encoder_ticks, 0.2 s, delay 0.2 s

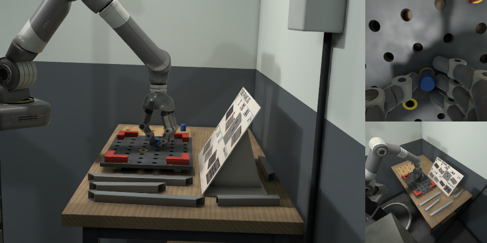R joints 60 31 24 109 -31 50 20, 456 -336 47, 1 -1 -100, 52 -85 1, 20, tips 0 -21 176, 30 18 178, 0 22 179, -30 19 178. Torso joints 719. Base. Camera -561 -1752 483, 61 77 -21, 79 -62 4
2728,2403,2319,3286,1695,2615,2272,20,0,-21,176,30,18,178,0,22,179,-30,19,178,719,0,0,2048

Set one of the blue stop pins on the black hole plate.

2728,2401,2320,3287,1696,2616,2271,24,0,-24,176,30,21,178,0,25,179,-30,21,178,719,0,0,2048
